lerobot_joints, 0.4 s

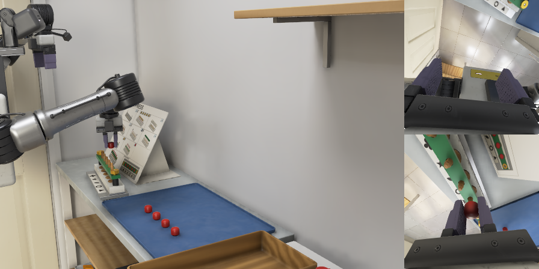R joints 106 9 -105 92 106 -78 18, 493 41 164, 0 -1 -100, 87 -49 0, 23. L joints 132 38 -78 112 138 -109 86, 309 140 468, 0 0 -100, 0 -100 0, 94. Torso joints 292. Base. Camera -292 -1592 596, 58 78 -22, 80 -60 -3
{"right_j1.pos": 106.3, "right_j2.pos": 9.5, "right_j3.pos": -104.7, "right_j4.pos": 92.0, "right_j5.pos": 106.1, "right_j6.pos": -78.3, "right_j7.pos": 17.9, "right_grip.pos": 25, "left_j1.pos": 132.2, "left_j2.pos": 37.8, "left_j3.pos": -77.8, "left_j4.pos": 112.0, "left_j5.pos": 137.7, "left_j6.pos": -108.6, "left_j7.pos": 86.3, "left_grip.pos": 100, "t1.pos": 291.7, "forward.pos": 0.0, "left.pos": 0.0, "turn_left.pos": 0.0}

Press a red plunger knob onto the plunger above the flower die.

{"right_j1.pos": 103.6, "right_j2.pos": -4.0, "right_j3.pos": -102.6, "right_j4.pos": 75.9, "right_j5.pos": 106.7, "right_j6.pos": -80.3, "right_j7.pos": 5.6, "right_grip.pos": 1, "left_j1.pos": 132.2, "left_j2.pos": 37.7, "left_j3.pos": -77.8, "left_j4.pos": 112.0, "left_j5.pos": 137.7, "left_j6.pos": -108.5, "left_j7.pos": 86.4, "left_grip.pos": 100, "t1.pos": 291.4, "forward.pos": 0.0, "left.pos": 0.0, "turn_left.pos": 0.0}
